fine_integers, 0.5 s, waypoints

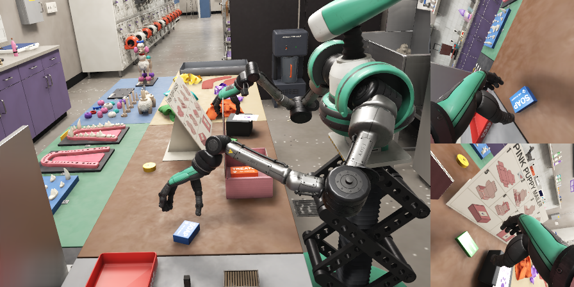R 454 -325 962, 0 -34 -94, 99 -16 6, 66, tips 15 6 124, 21 87 125, 4 88 125, -12 87 122, -27 90 109. L 579 303 893, 9 27 -96, -94 35 1, 76, tips 15 -1 125, 21 -92 126, 4 -92 125, -13 -93 121, -27 -94 107. Base. Camera 427 1185 1476, 5 -91 -40, -100 -3 -5
45433,-32463,96170,21815,18434,-3252,6624,1488,594,12386,2131,8671,12490,357,8765,12522,-1245,8747,12172,-2729,8982,10898,57885,30286,89280,-16539,23860,2478,7624,1459,-115,12456,2119,-9240,12577,375,-9238,12507,-1254,-9254,12129,-2750,-9417,10720,0,0,0

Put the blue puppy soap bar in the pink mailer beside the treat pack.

45379,-32452,96193,21816,18433,-3245,6623,1494,603,12389,2128,8688,12490,361,8782,12524,-1241,8764,12172,-2728,8996,10928,57565,30155,81824,-16469,23843,2459,7651,1462,-107,12455,2116,-9256,12575,379,-9277,12505,-1251,-9270,12129,-2751,-9420,10718,-28,2,-1
